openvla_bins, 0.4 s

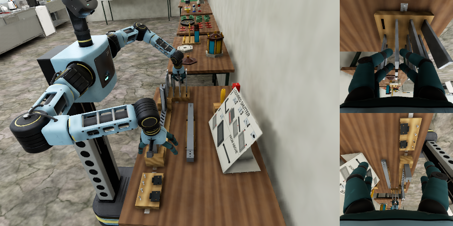R -44 128 769, 10 58 81, -99 0 12, 112, tips 19 -66 131, 19 66 131, -19 66 131, -19 -66 131. L 70 -264 1542, 10 46 88, -99 1 11, 12, tips 19 14 131, 19 -15 131, -19 -13 131, -19 15 131. Base. Camera 892, -8 -81 -59

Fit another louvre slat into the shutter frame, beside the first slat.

128 128 128 128 128 128 255 128 128 128 128 128 128 128 128 128 128 128 128 126 101 107 128 128 128 0 128 126 128 128 131 128 128 131 128 128 125 128 128 128 128
